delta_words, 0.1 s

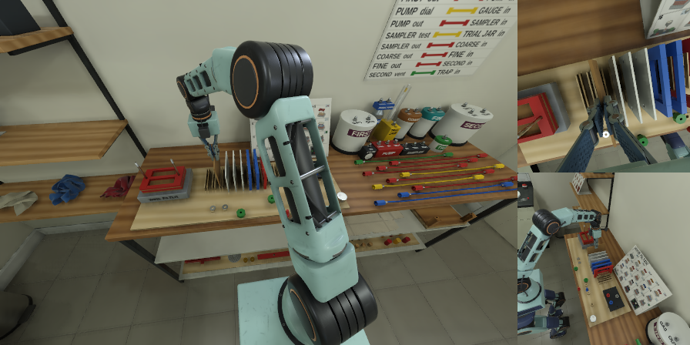R -183 471 542, 3 100 5, 99 -4 15, 4. Base. Camera 639, 0 73 69, 100 0 0

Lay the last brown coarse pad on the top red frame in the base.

R left 24 up 20 near 11 tipaway 8 ccw 8 tipright 7 close 4 B500500500
